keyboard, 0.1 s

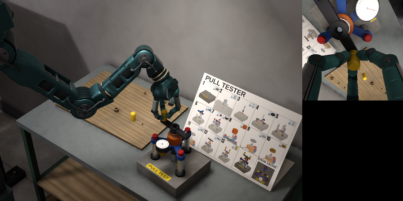R 39 1024 1255, 1 100 -1, -96 1 29, 14, tips 0 -13 151, 14 8 151, -13 8 151. Base. Camera 1271, -1 61 79, 100 1 0

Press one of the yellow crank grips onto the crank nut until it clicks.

> f1 z14
